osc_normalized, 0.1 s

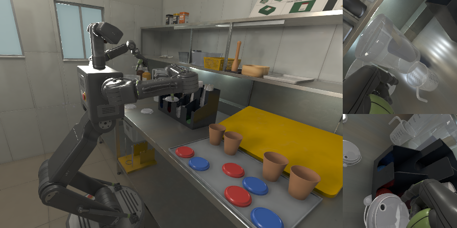R 485 -12 177, 15 -9 -99, 49 87 0, 51, tips 15 2 124, 14 92 125, 6 44 66, -10 41 60, -21 41 54. L 487 451 296, 3 17 -99, -100 9 -1, 69, tips 15 12 123, 15 -101 125, 6 -43 74, -9 -41 66, -21 -39 59. Base. Camera -211 -995 512, 54 76 -36, 83 -56 6

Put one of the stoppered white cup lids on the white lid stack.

[0.086, -0.039, 0.036, 0.000, 0.000, -0.118, 0.25, -0.008, -0.006, -0.006, 0.000, 0.000, 0.000, 0.000, 0.000, 0.000, -0.006, 0.007, -0.008, 0.000, 0.000, 0.000, 0.000, 0.000, 0.000, 0.000, 0.000, 0.000, -0.44, 0.000, 0.000, 0.000, 0.000, 0.000, 0.000, 0.000, 0.000, 0.000, 0.000, 0.000, 0.000, 0.000, 0.000, 0.000, 0.000, 0.000, 0.000]
